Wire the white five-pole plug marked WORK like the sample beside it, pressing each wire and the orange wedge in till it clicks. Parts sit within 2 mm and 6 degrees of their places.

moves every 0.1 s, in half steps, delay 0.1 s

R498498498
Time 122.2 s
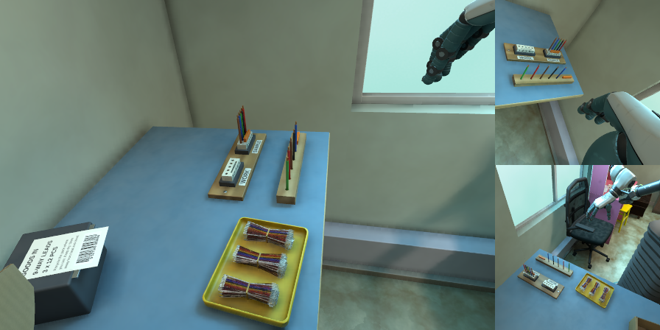C536 R564543339500600500451500587096t515488623i521606624m504606625r487607622l472604602e642535303

B500500504
B500500516
B500500532
B500500546
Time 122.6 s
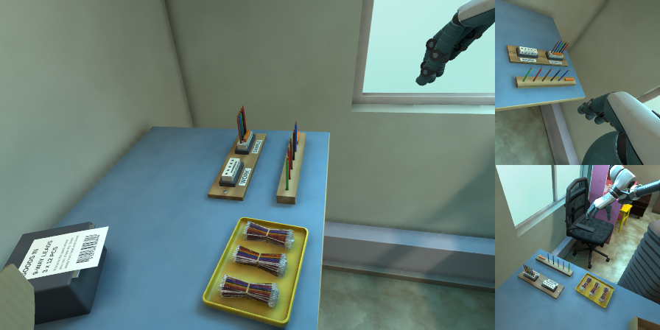C536 R559543339500600500447500585096t515488623i521606624m504606625r487607622l472604602e639535306

B500500558
B500500567
B500500572
B500500574
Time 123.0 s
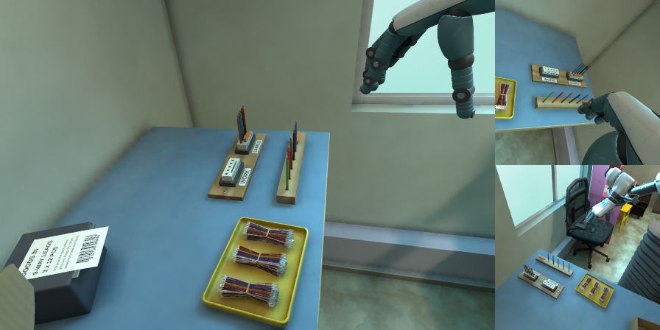C536 R539543337500600500432500574096t515488623i521606624m504606625r487607622l472604602e622535319

B500500570
B500500564
B500500552
B500500539
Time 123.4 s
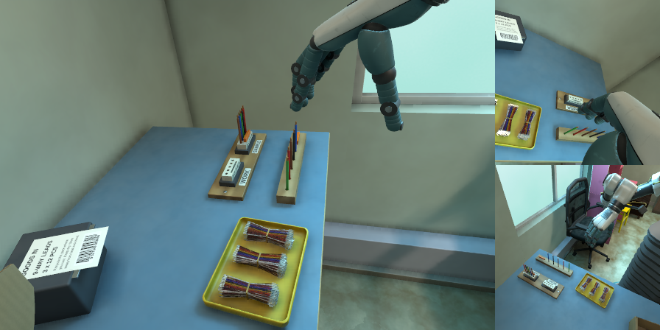C536 R518543331500600500420500560096t515488623i521606624m504606625r487607622l472604602e604535329

B500500524
hold
hold
R499496496
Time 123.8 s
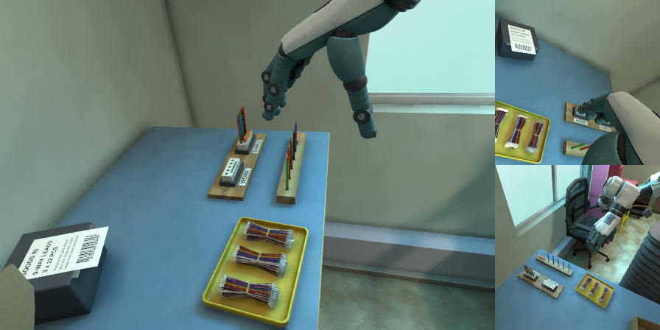C536 R514543329500600500417500556096t515488623i521606624m504606625r487607622l472604602e600535331

hold
hold
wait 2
Ri499500500m500490500r500497501
Ri497500500m500466493r500476499l501488505
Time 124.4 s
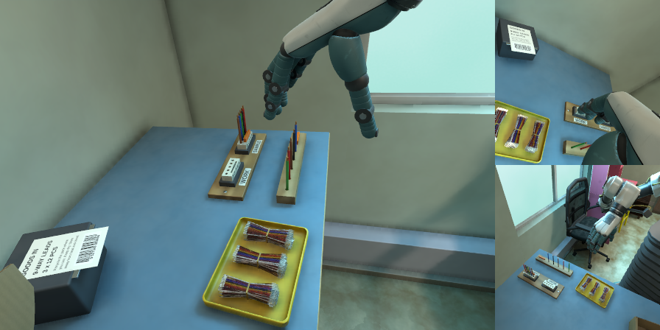C536 R514543329500600500417500556096t515488623i521606624m504604625r487606622l472604602e600535331

Ri495500500m501445471r501442481l505457504
Ri495500500m502450457r502440455l507437481
Rm502472461r502461450l505449456
Rm501491479l503477457
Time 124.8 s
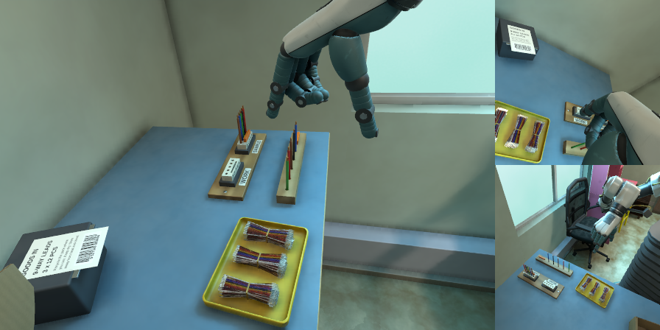C536 R514543329500600500417500556072t515488623i516605624m506545585r489541582l478541587e600535331

Rm501497492r501499488
Rm500500494l500501491
Rr501500498l500501497
Rr500500498l500500498
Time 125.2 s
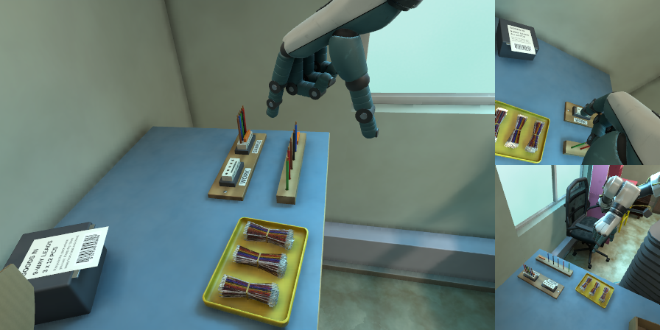C536 R514543329500600500417500556072t515488623i515605624m506544575r490540570l478539561e600535331

R491500506486508504500t500512501i500484500r500500496l501500499
R479508518461522512500i500483498
R470512525440536520500t500513500i500485495
R470514527432542521500t500509496i501486483
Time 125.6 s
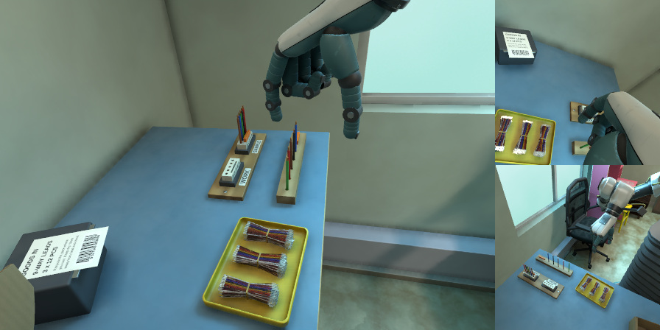C536 R510544331492597478425508566051t515500624i515588622m506544574r490540566l479539560e602533332

R474512524430544521500t500511490i501488485
R475512522428546522500t501513484i501490490
R479510522429548524500t501511486i501490498
R481508523430548521500t501511491i501488500
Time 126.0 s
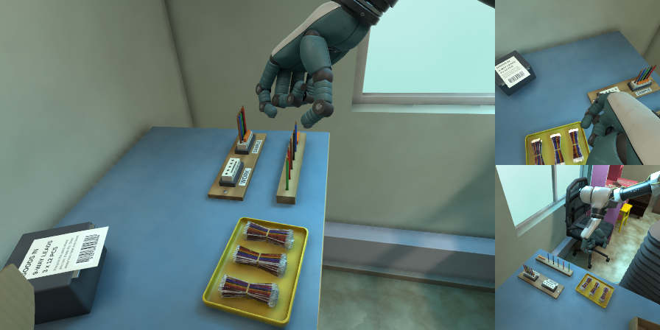C536 R504546335466573441445535576029t516515610i516573608m506544574r490540566l479539560e608531331

R484506529432550521500t501510497i502488500
R487502532432550519500t501512499i501494500
R490500538430552519500i501496500
R492498540430552521500t500506500i500498500
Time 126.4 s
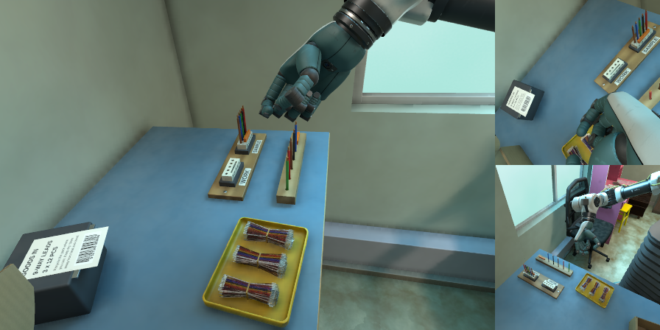C536 R501546341435535432464564568011t517528607i518563608m506544574r490540566l479539560e613531329

R494498541430552521500t500502500i500497499
R496496541430550521500t500504497i501490495m500500498r500501498l500501498
R496496539429550524500t500502500i500500499m500500501r500501500l500501500
R500498536429548524500t501504498i501497498m500499500r500500499l500500499
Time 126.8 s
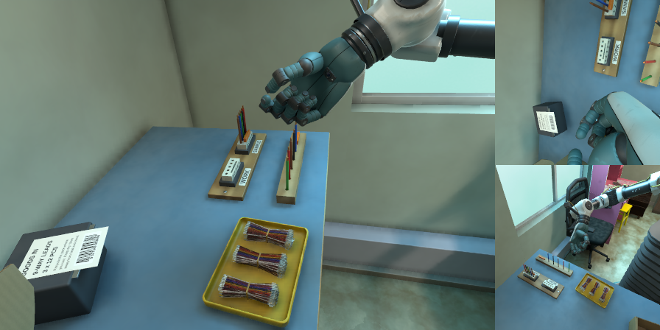C536 R499544351412495452472587542003t517532605i519556605m506544573r490541565l479540559e618533325

R503500534427546526500t500500501i499505502m500500501r500500501l500500501
R505500534427546526500i499503502
R510500535427546526500l500500501
R514498536427544528500
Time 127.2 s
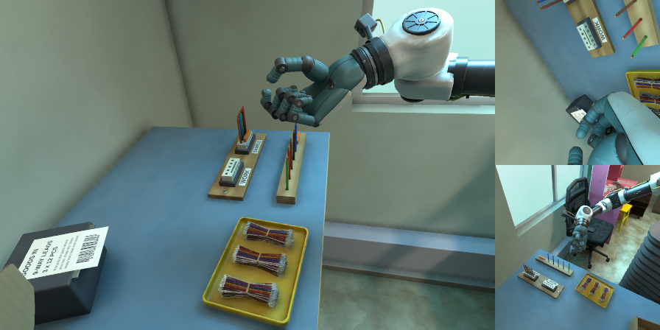C536 R500543360407464493464593505005t518533606i518561608m506544574r490541566l479539560e620538319

R518500540427544528500
R521500541427544528500
R525500545427544526500
R527500544427542526500
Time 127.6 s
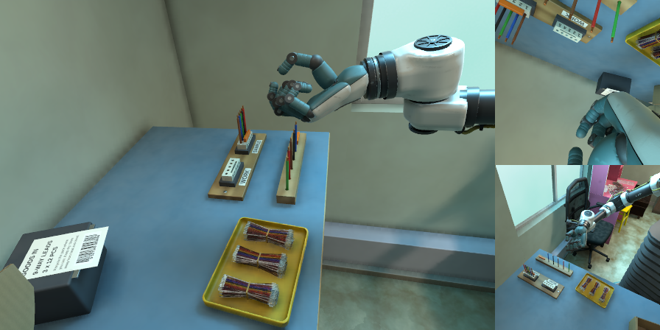C536 R505543370420457541444579474005t517533606i518561608m506544574r490541566l479539560e623542313

R530500546429542525500
R531498544431542525500
R533500543427544526500
R534502545421546527500
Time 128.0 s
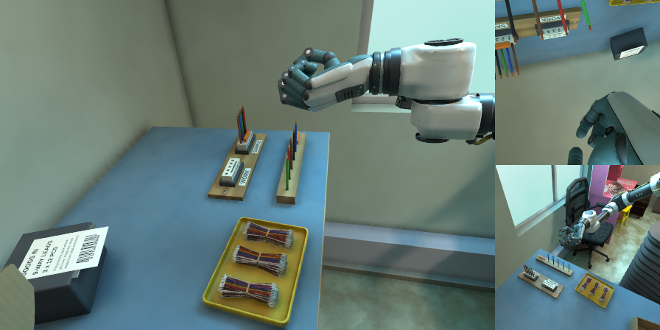C536 R513544381444476579423550460005t517533606i518561608m506544574r490541566l479539560e625541312

R533504543420548529500
R530506536425546526500
R526508526431544523500
R524510521433542523500
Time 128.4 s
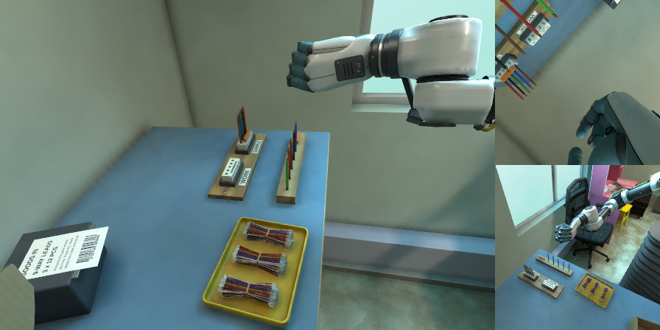C536 R521548390473516595406515470005t517533606i518561608m506544574r490541566l479539560e626537315

R523514517433544523500
R522518513434544521500
R521520507434546521500
R518520501434546521500
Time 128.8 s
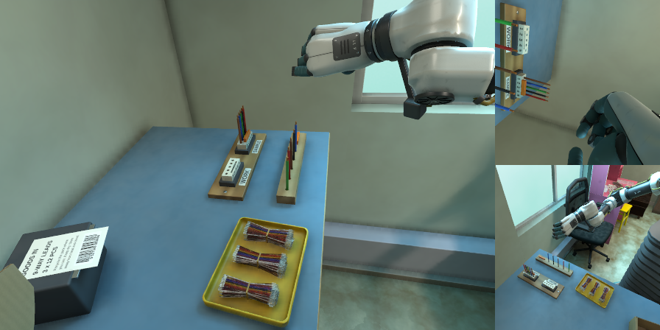C536 R527553392495556583400492499005t517533606i518561608m506544574r490541566l479539560e624535319

R515522496434548521500
R512522488434548519500
R507520483432548517500
R504518477432548517500
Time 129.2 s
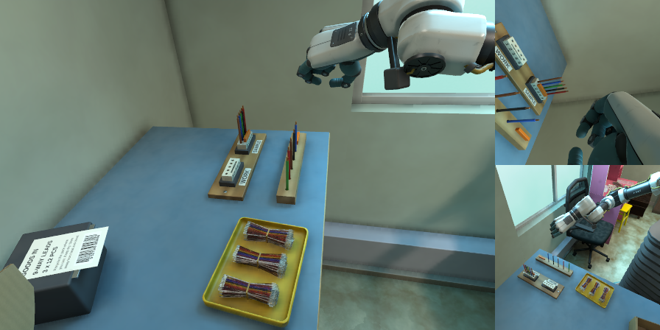C536 R530560389507587548408487536005t517533606i518561608m506544574r490541566l479539560e619535323

R500514476441542513500
R499508478459530509500
R496502485477518506500
R497498492490508502500
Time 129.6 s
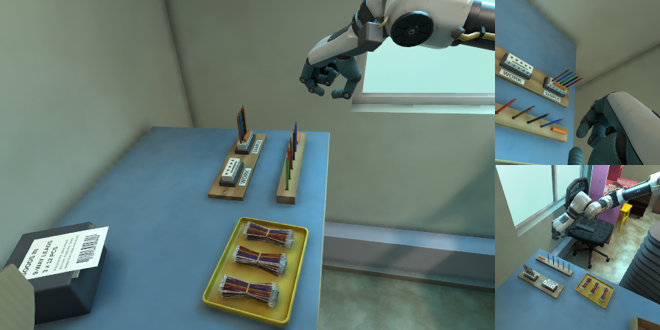C536 R530563384508598518419496559005t517533606i518561608m506544574r490541566l479539560e615535325

hold
hold
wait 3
R498494498
hold
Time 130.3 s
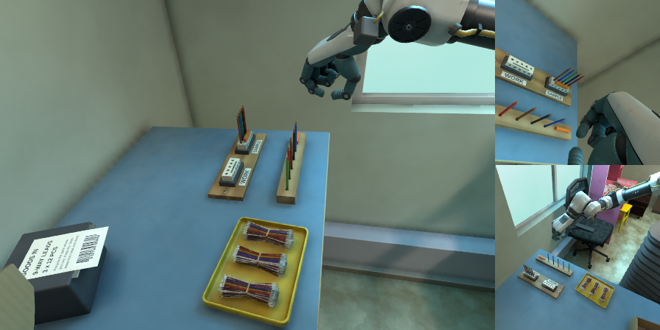C536 R530563384508598516420497559005t517533606i518561608m506544574r490541566l479539560e614535325

hold
hold
R479510497496490503500
R459526496493480507500
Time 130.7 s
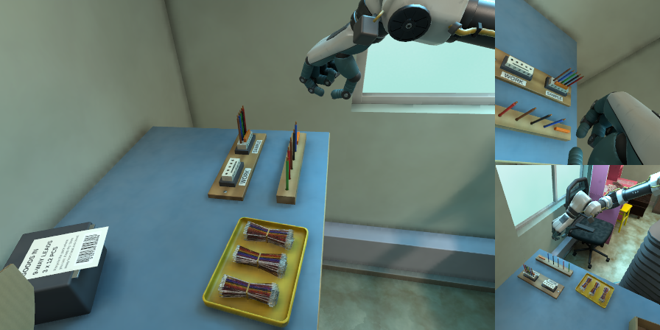C536 R530562384508598516419497559005t517533606i518561608m506544574r490541566l479539560e613536325

R445538497489470510500
R443540497487466510500
R443538497487464510500
R449536496487466510500
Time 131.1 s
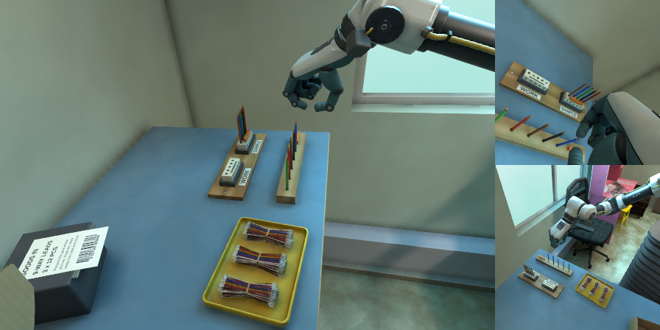C536 R519570384499600509409495542005t517533606i518561608m506544574r490541566l479539560e602543323

R459526496491472509500
R473516496493478507500
R487506496
hold
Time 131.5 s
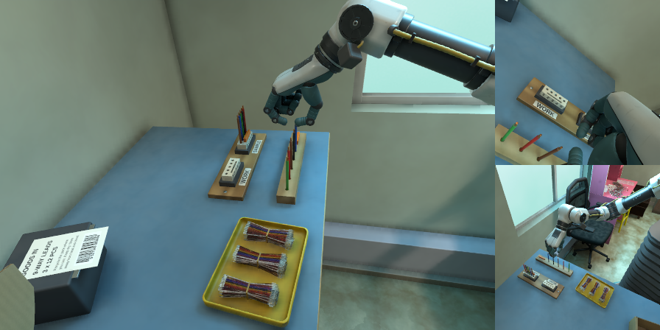C536 R512576383493600502403492525005t517533606i518561608m506544574r490541566l479539560e595545323

hold
hold
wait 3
R502496498
hold
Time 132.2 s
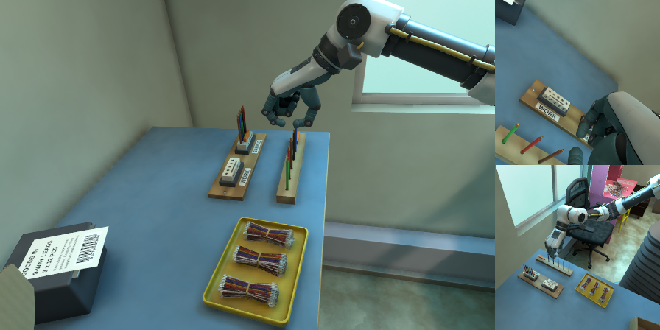C536 R512576383493600502403492525005t517533606i518561608m506544574r490541566l479539560e595545323

hold
hold
R501516494
R500536490
R500544490
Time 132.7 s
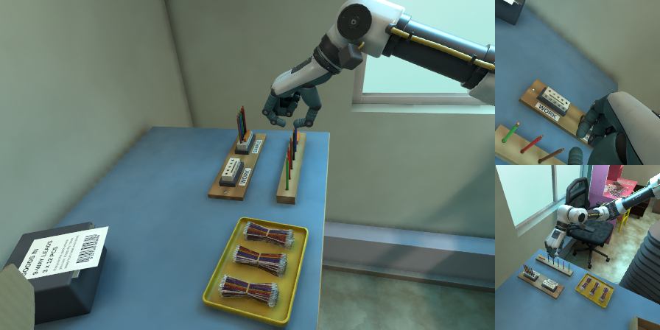C536 R512578383493600502403492525005t517533606i518561608m506544574r490541566l479539560e595546322

R499536494t500505500i501495500
R500524498
R500514498i501495500
Ri500495500
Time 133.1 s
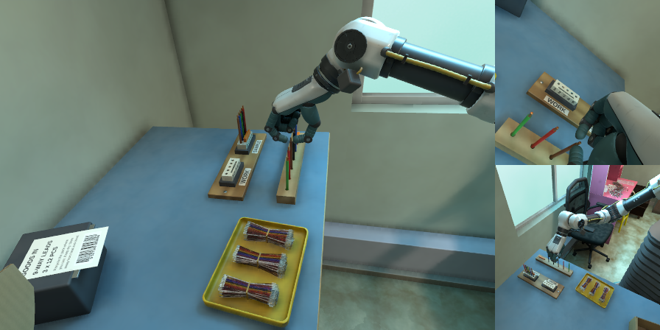C536 R512585382493600502403492525000t517537606i519557608m506544574r490541566l479539560e594548320

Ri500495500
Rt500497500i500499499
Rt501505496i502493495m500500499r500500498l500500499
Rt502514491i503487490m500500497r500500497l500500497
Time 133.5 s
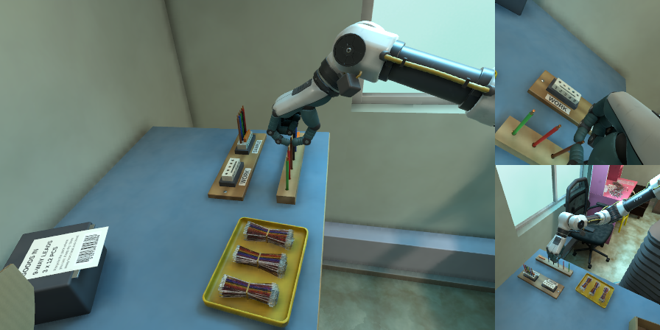C536 R512585382493600502403492525000t517536606i519554608m506543574r490541566l479539560e594548320

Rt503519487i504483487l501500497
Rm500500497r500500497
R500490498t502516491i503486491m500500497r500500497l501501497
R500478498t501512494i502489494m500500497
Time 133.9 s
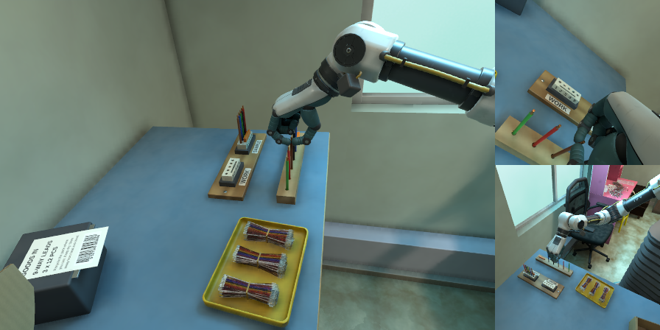C536 R512586382493600502403492525000t518537605i519553607m506544570r490540563l479539557e594548320

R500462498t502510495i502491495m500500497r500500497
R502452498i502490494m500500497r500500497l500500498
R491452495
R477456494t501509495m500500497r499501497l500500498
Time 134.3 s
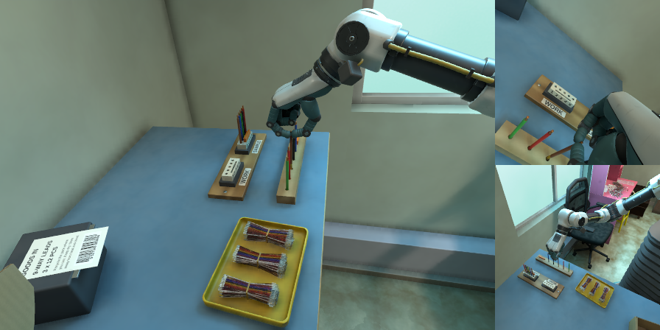C536 R512579382493600502403492525000t518538606i519553608m506544567r491540559l479540554e595546322

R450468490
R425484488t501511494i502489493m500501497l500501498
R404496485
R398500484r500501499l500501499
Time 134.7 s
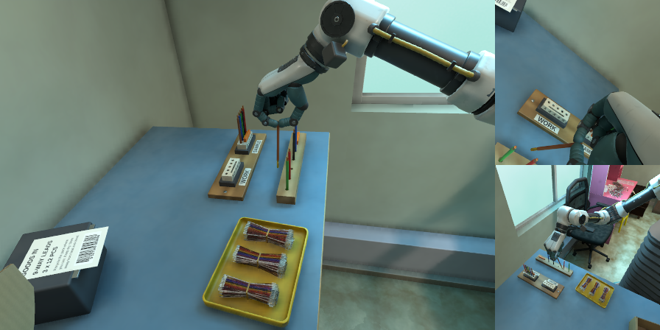C536 R501574380492600501403492525000t518538606i519552608m506544563r490541557l479541552e579549320

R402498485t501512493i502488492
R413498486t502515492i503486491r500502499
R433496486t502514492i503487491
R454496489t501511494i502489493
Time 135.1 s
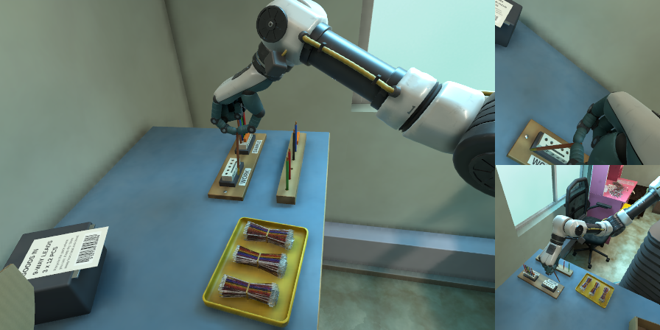C536 R482575378493600501403493525000t518538606i519552608m506545563r490543556l478542551e559548315

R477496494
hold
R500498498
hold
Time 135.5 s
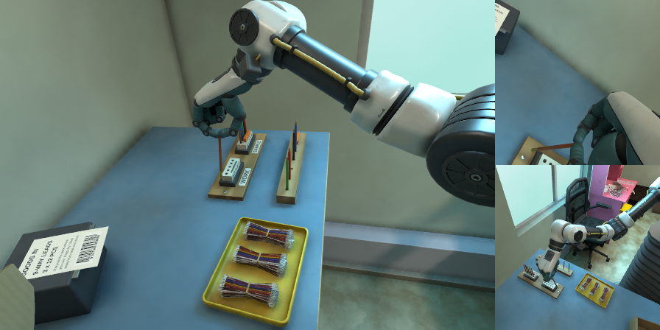C536 R478574377493600502403492525000t518538606i519552608m506545563r490543556l478542551e555547314

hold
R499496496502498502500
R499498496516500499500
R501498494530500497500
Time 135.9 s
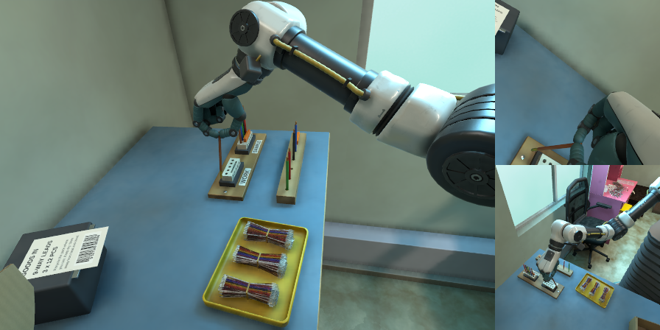C536 R477575377492600503403492524000t518538606i519552608m506545563r490543556l478542551e556548313

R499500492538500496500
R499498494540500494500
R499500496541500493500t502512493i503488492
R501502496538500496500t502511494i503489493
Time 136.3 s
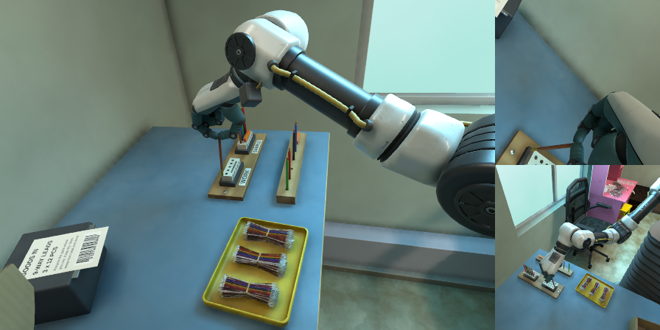C536 R477575378495596528403489522000t518538606i519552608m506545563r490543556l478542551e555553304

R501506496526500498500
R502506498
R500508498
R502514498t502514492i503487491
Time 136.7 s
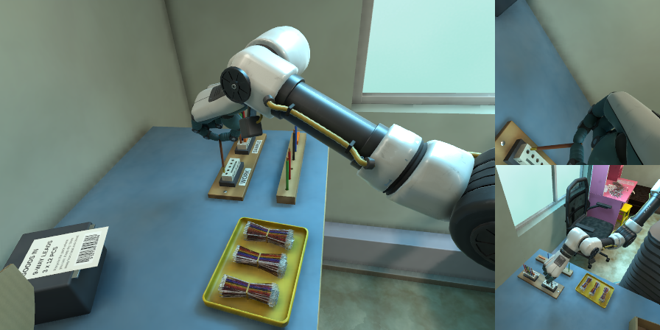C536 R477576378496591542403487520000t518538606i519552608m506545563r490543556l478542551e555556300

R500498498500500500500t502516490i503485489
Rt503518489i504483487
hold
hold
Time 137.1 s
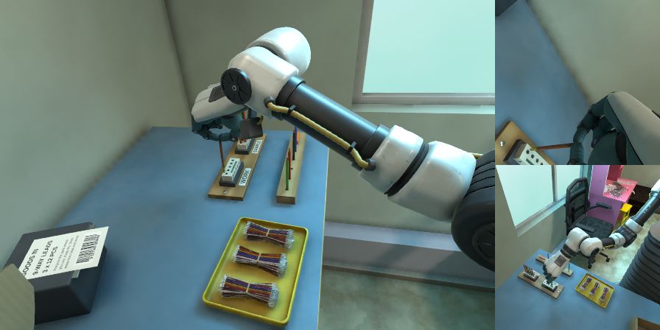C536 R477576378496591542403487520000t518538606i519552608m506545563r490543556l478542551e555556300

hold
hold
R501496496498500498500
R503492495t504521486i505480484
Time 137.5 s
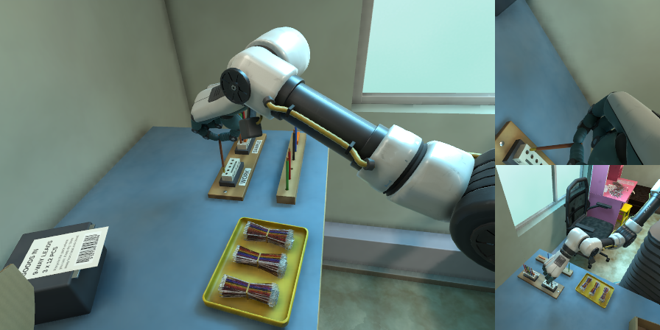C536 R477576378497591542403487520000t518538606i519552608m506545563r490543556l478542551e555556300

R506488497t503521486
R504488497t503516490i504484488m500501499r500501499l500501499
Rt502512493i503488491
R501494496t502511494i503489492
